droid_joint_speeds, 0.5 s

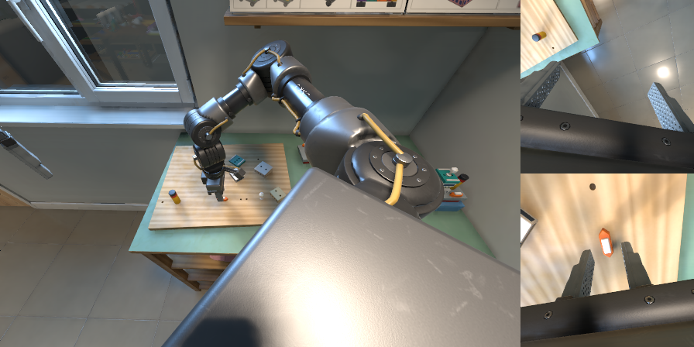R joints 92 40 -118 111 -65 -8 118, 458 -288 64, 0 0 -100, -65 76 0, 35. L joints 147 -5 -144 93 -27 55 -169, 517 56 411, 0 0 -100, 0 100 0, 110. Torso joints 830. Base. Head -52 50. Camera 97 -62 662, 39 -50 -77, -79 -62 0

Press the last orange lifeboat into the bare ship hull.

[-0.11, -0.03, -0.07, -0.11, 0.13, -0.07, -0.07, 0.68, 0.00, 0.00, 0.00, 0.00, 0.00, 0.00, 0.00, 0.00, -0.001, 0.000, 0.000, 0.000, 0.00, 0.00]
